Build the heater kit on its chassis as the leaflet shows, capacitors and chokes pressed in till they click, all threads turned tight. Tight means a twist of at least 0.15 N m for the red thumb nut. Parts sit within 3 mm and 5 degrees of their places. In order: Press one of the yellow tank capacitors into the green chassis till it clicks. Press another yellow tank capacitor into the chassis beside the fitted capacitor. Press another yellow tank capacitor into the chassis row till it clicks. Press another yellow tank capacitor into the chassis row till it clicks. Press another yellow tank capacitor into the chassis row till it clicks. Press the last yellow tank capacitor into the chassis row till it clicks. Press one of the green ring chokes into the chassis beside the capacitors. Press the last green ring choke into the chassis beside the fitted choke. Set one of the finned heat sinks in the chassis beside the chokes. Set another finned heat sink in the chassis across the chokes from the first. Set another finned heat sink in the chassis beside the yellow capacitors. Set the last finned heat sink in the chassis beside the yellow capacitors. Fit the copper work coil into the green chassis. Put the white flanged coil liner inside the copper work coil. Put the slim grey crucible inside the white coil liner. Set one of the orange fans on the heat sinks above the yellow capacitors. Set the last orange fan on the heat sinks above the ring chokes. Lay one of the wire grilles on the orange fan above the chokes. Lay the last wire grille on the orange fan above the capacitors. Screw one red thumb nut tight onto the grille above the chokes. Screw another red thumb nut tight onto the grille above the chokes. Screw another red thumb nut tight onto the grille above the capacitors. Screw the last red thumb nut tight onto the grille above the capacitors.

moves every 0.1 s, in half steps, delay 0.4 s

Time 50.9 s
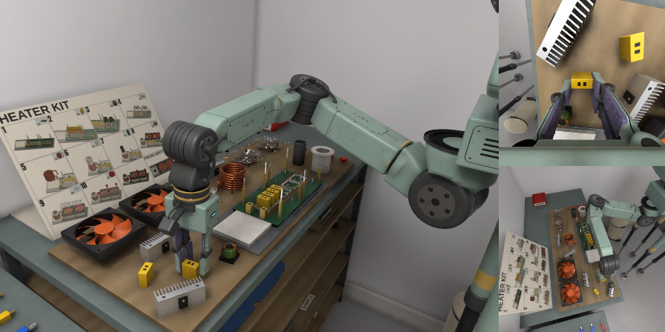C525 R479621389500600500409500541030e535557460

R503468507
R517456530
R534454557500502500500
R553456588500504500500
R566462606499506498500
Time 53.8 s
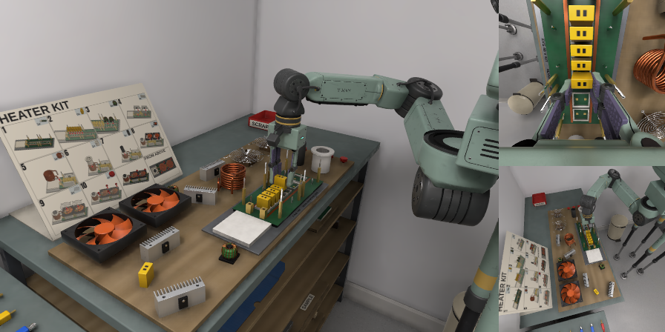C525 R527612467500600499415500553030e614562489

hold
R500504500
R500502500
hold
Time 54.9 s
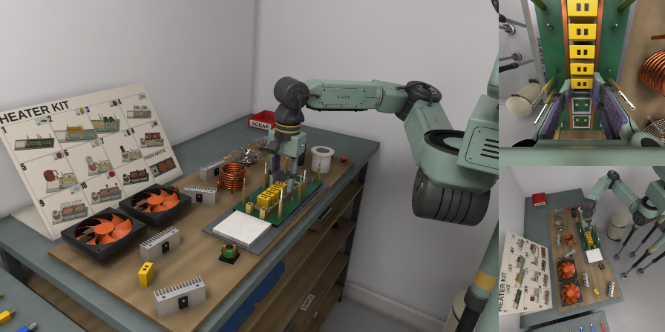C525 R527616466499600499415499553030e615564489

R500518500
R500508500
R500502500
R500496500
hold
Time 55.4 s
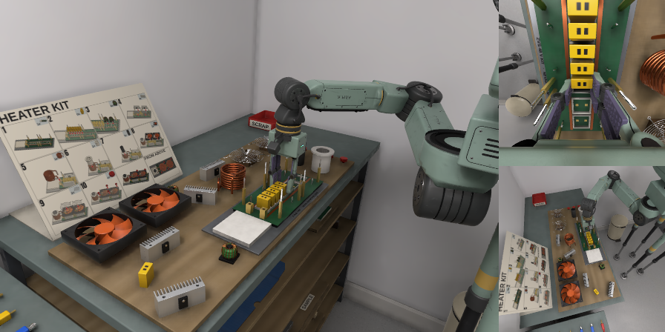C525 R527616466499600499415499553030e615564490

hold
R500494500500500500515
hold
hold
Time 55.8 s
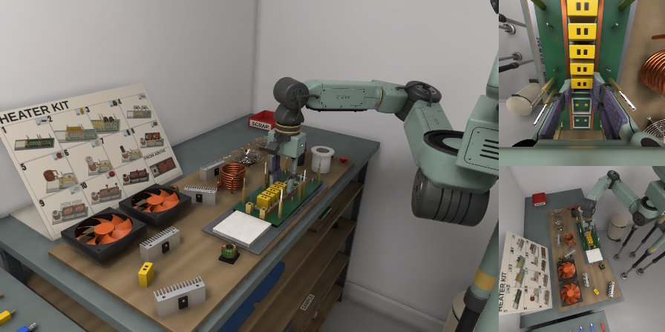C525 R527616466500600499415500553030e615564489

hold
R500502500
hold
hold
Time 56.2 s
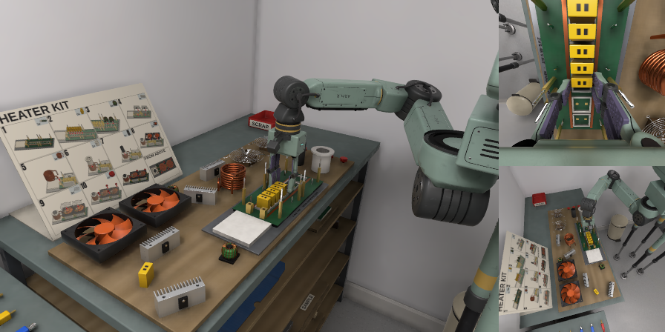C525 R527616466499600500415500553045e615563489

hold
R500484500
R499464498
R496444495500502500500
R490436489500504500500
R473436467500514500500
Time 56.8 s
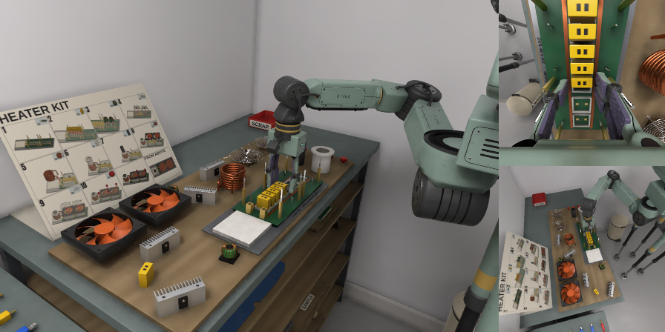C525 R527616466500600499415500553046e615563489

R453446440500524500500
R434460419499532498500
R427474409499536498500e394472491
R423486404500538500500e386486488
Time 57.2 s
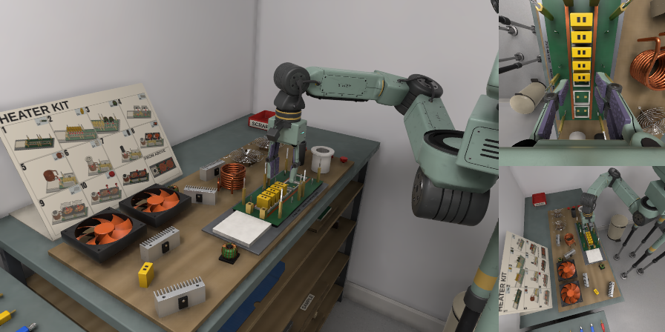C525 R526604465499600499416500555046e611556488

R424494406501538502500e383504488
R423498404500538500500e384496476
R423500404498538501500e382500468
R422504402500540500500e386502462
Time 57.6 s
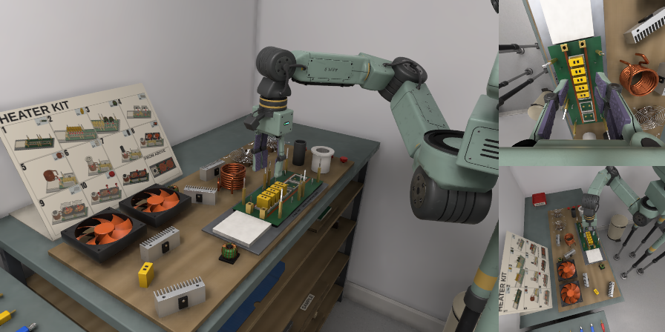C525 R513596448500600499431501573046e591549485

R423508404501538502500e392498452
R424512406501538502500e395512448
R423516404499538503500e397518443
R424520406498538501500e404514435
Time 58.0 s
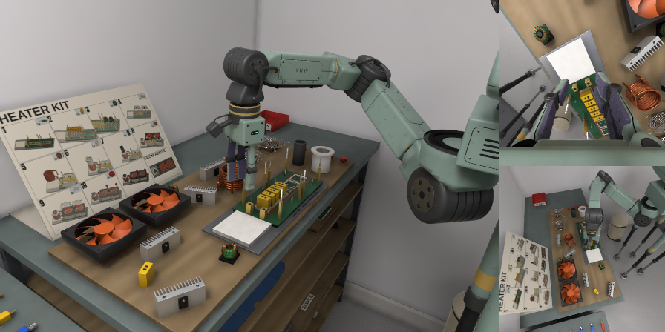C525 R497596428501600500453501588046e566548479

R424524406501538502500
R427528409501538502500
R429532412499536503500
R437538424499532503500
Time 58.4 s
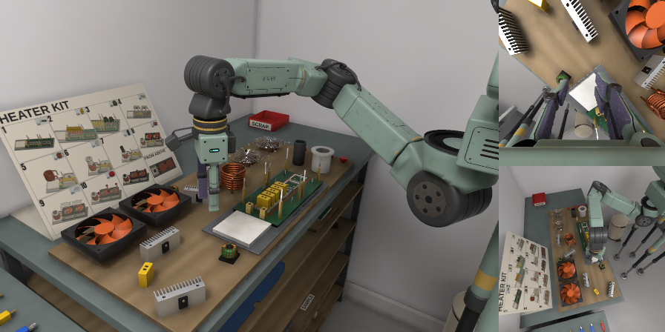C525 R481599408501600500479500598046e545550466

R448542438499526503500
R467538463501516502500
R482532482
R493518495
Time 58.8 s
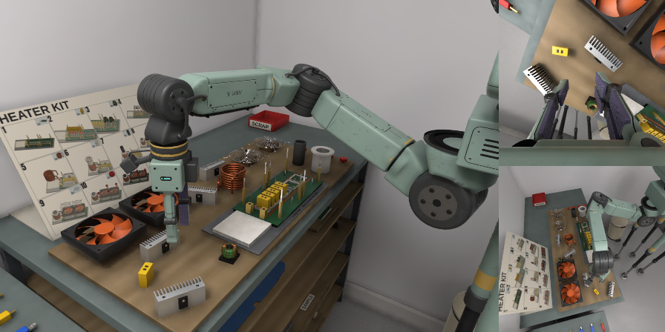C525 R466604389501600500505500600046e529552450

R498508501498502501500
hold
hold
R500516500
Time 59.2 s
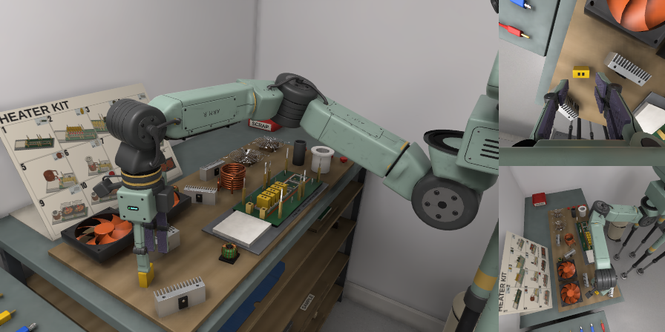C525 R460612382500600501515499599046e525554444

R502534499
R502544499
R501540502
R498524501
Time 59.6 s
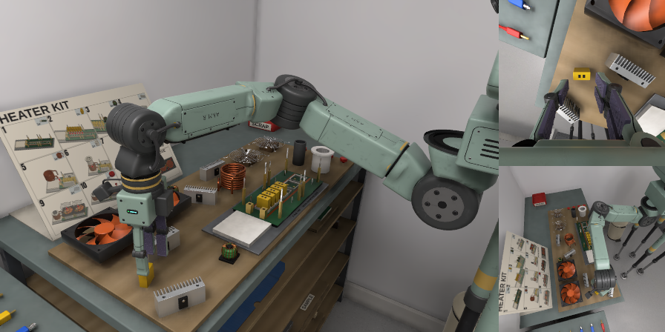C525 R460612382500600500516500599046e525555445

R500510500
hold
hold
R500500500500498500475
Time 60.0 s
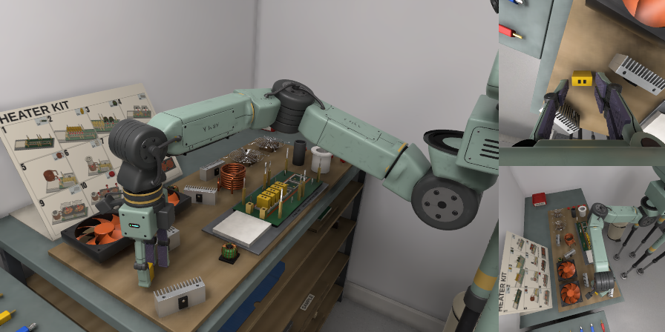C525 R460620382500600500516500599046e524558446

R500500500
R500500500500500500500
hold
hold
hold
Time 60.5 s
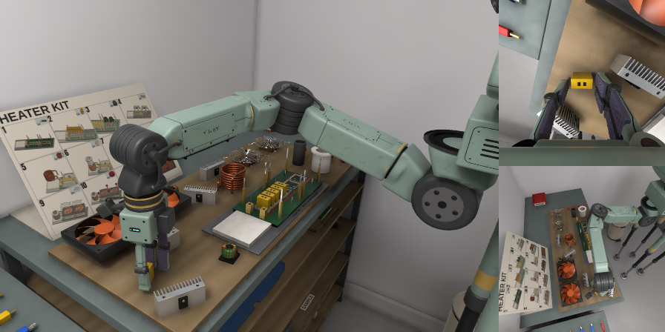C525 R460621382500600500515500599043e524558446

hold
hold
hold
hold
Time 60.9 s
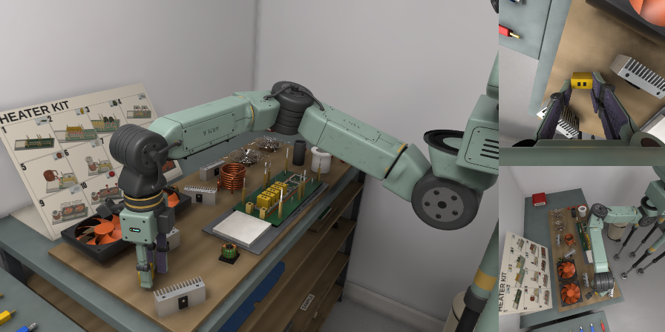C525 R460621382500600500515500599031e524558446

hold
hold
R501484502
R505466506500498500500
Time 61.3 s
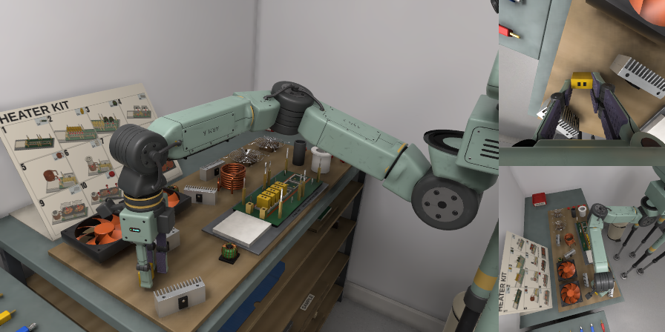C525 R460621382500600500515500599030e524558446

R521448525500490500500
R539444548500482500500
R555446573500474500500
R569452589499466498500
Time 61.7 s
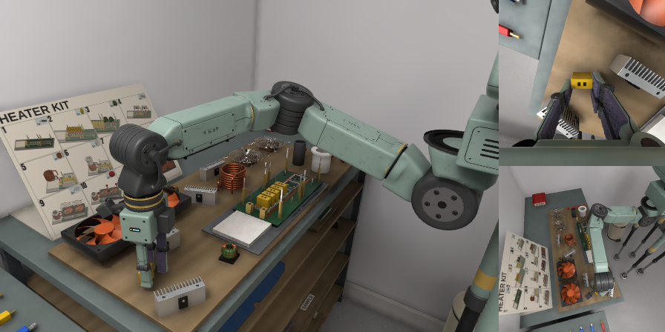C525 R460619382500600500515500599030e525557446

R576460599499462498500
R580466601501462497500
R580470601501462497500
R580474601501462497500
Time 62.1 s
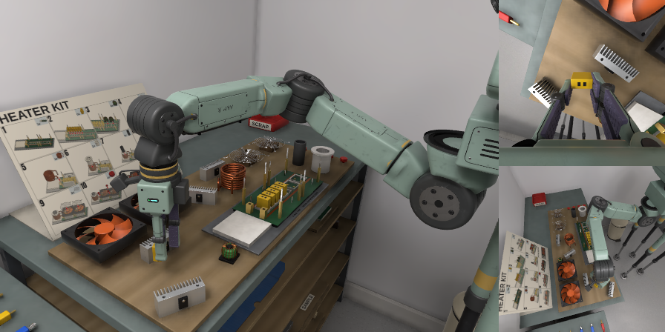C525 R469608393499600500501500600030e536551459

R577478600499462498500e594522566
R580482601502462499500
R580484601502462499500
R580486601501462497500
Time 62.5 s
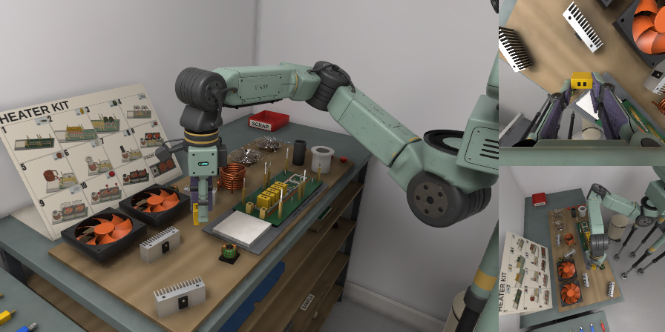C525 R485601414499600500474500597030e555551474

R581490603499460498500e618510532
R578496602499462498500e619502521
R581500603501462497500e625494511
R579508600501462497500e616508506
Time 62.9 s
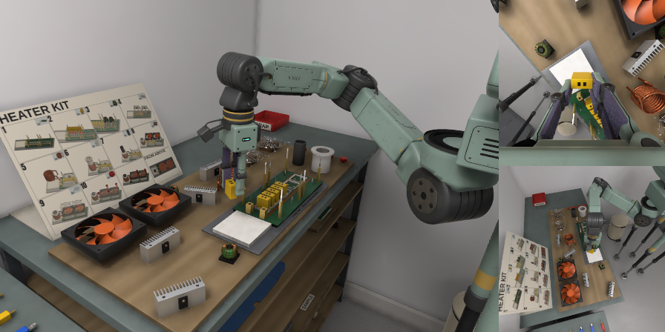C525 R501597434499600500450499586030e577557486

R575518595502464499500e612504497
R566530586500468500500e596518496
R545544561500478500500
R525558534499486498500
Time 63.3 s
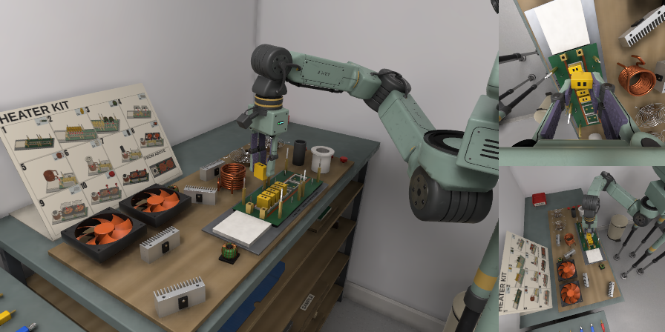C525 R517596455500600500428500570030e602557489

R511554513
R504542503502498499500
R500520500
hold
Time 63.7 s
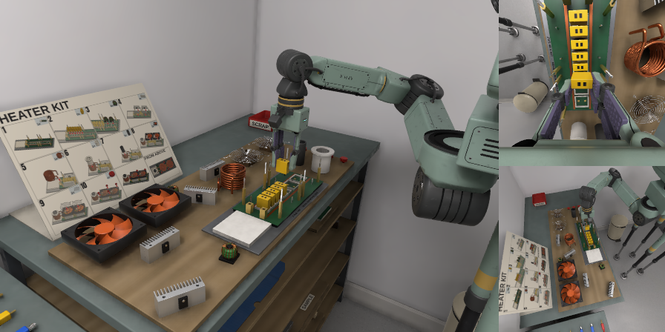C525 R529603470499600499416500554030e616563489

hold
R500500500
R500502500
R499510498
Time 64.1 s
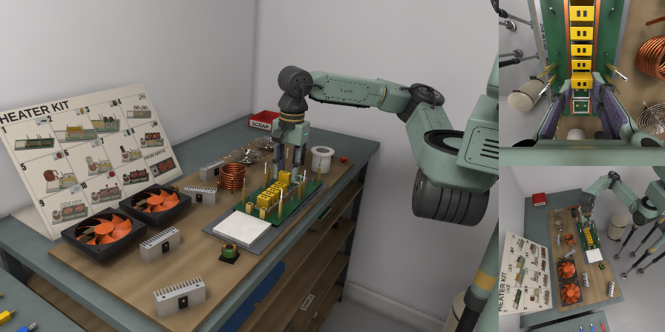C525 R530611471500600500415500553030e617565489

R501516497
R501520497
R500520500
R500518500
R500514500
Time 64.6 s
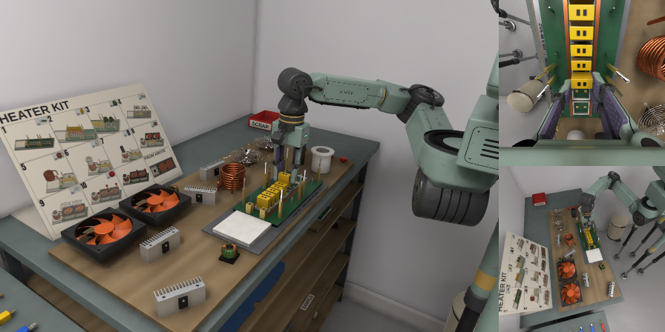C525 R530612471500600500415500553030e617566490

hold
R500504500
hold
hold
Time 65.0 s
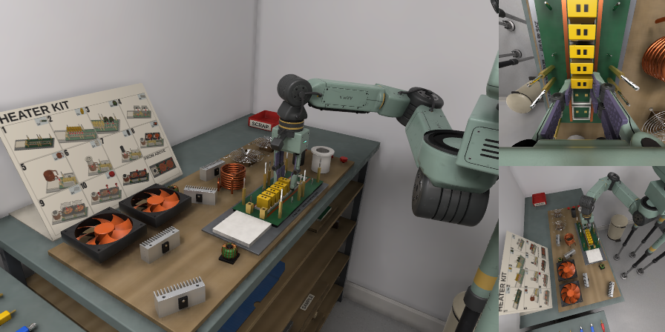C525 R530616471500600500415500553030e617568490

R500510500
R500518500
R500524500
R500530500
R500532500
R500528500
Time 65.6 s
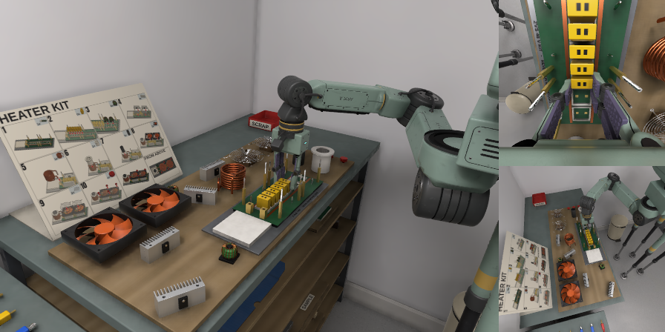C525 R530616471499600500415500553030e618568490

R500520500
R500508500
R500502500
R500496500
hold
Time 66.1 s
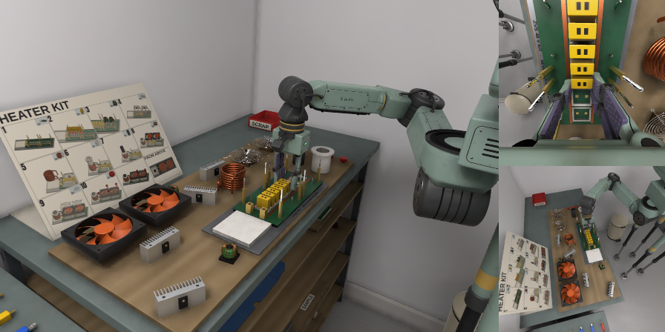C525 R530617471499600500415499553030e618569490

hold
R500496500500500500515
hold
hold
hold
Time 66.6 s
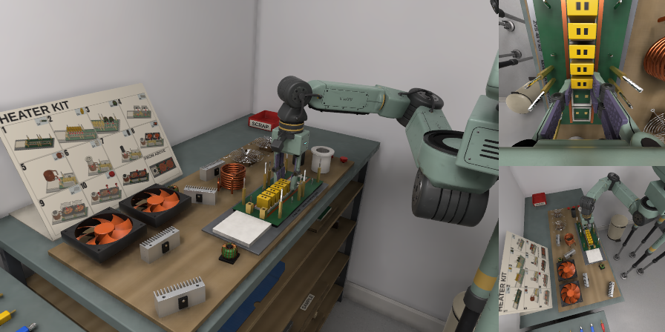C525 R530616471500600500415500553030e618568490

hold
hold
hold
hold
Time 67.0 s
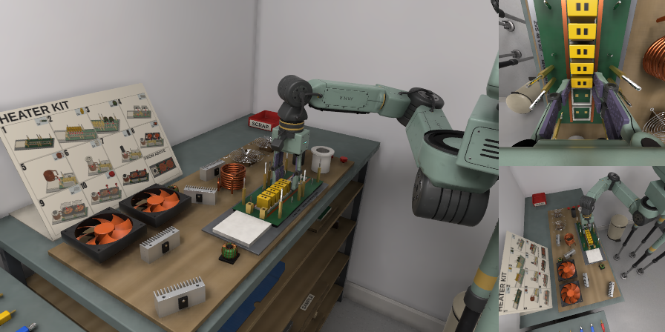C525 R530616471500600500415500553046e618568490

R500482500
R499462498
R497442493
R492436484500498500500
R476438454500496500500
R459448420500494500500
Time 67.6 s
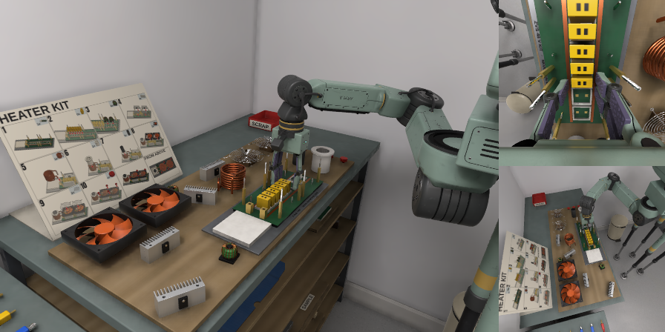C525 R530614471500600500415500553046e617566490

R447464395500492500500
R441476382500492500500
R439490378500492500500
R439498378498492501500
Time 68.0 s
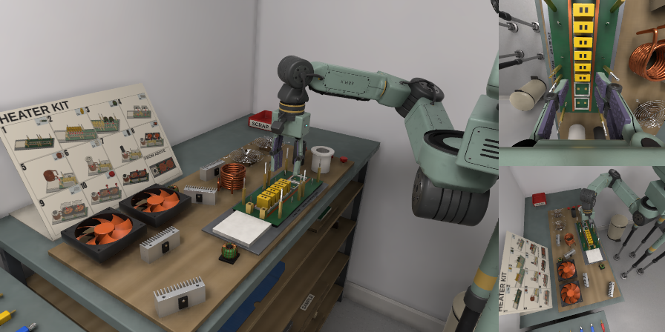C525 R527601465500600500414500552046e610558489

R437508377498492501500
R437516379498492501500e371504471
R440526380498492501500e369520468
R442538384498492501500
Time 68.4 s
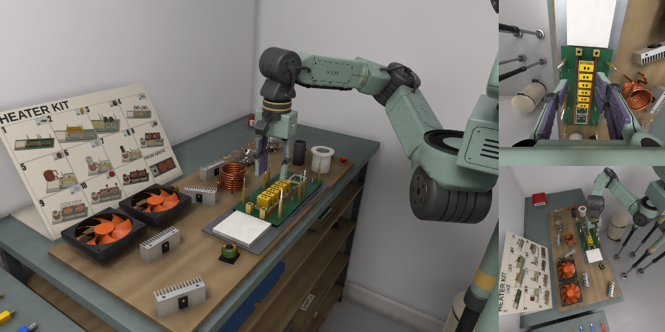C525 R515597441500600501412500547046e588550486

R450550402500494500500
R463556427501494502500
R478550459
R489540481
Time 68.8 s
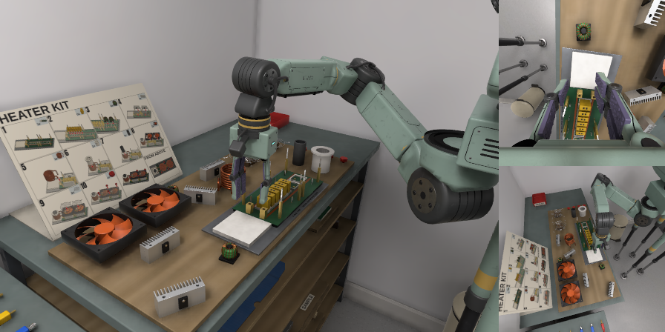C525 R503601416500600500409500541046e562551478

R496522497
R500510500498500501500
hold
R500500500
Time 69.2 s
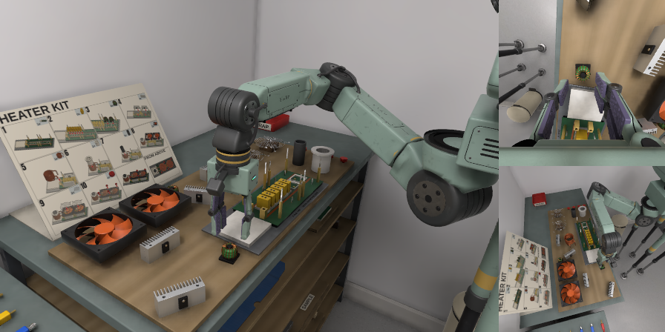C525 R496611403500600501408500538046e552553473

R500502500
R498516501500504500500
R498532501500506500500
R498540501
